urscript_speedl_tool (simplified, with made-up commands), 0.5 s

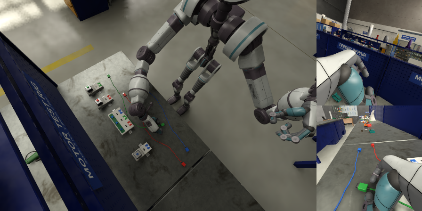R 102 1105 291, 52 84 19, 34 1 -94, 17, tips 24 32 134, 25 85 135, 9 55 93. L 488 533 140, -81 58 -12, 6 27 96, 17, tips 24 -32 133, 26 -85 135, 9 -55 93. Base. Camera 1969, 7 92 38, 100 -8 0

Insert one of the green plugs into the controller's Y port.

right: speedl(in_tool([-0.011, -0.007, 0.007, 0.00, 0.00, 0.00]), a=5)
right: rq_move(217)
right: set_thumb([0.000, 0.000, 0.000])
right: set_index([0.000, 0.000, 0.000])
right: set_middle([0.000, 0.000, 0.000])
left: speedl(in_tool([0.000, 0.000, 0.000, 0.00, 0.00, 0.00]), a=5)
left: rq_move(218)
left: set_thumb([0.000, 0.000, 0.000])
left: set_index([0.000, 0.000, 0.000])
left: set_middle([0.000, 0.000, 0.000])
set_base([0.000, 0.000, 0.000])
